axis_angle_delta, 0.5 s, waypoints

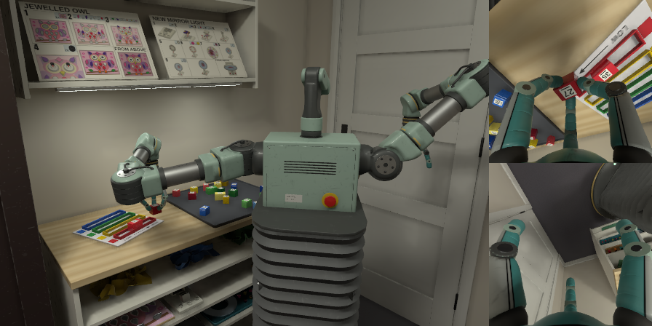R 347 -362 238, 0 0 -100, 0 100 0, 142, tips 0 -82 147, 71 41 147, -71 41 147. L 101 580 95, 0 -1 -100, -81 59 -1, 27, tips 0 20 145, 20 -11 145, -20 -11 145. Base. Camera -1050 -6 584, 95 19 -25, 20 -98 -1

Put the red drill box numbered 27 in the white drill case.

right position: 0.0 0.0 0.0
left position: -7.9 7.9 -1.6; rotation: 0.03 0.02 1.00 19.7; gripper: 1.2; thumb: 0.0 -0.6 -0.2; index: -1.0 0.5 -0.4; middle: 1.0 0.5 -0.4
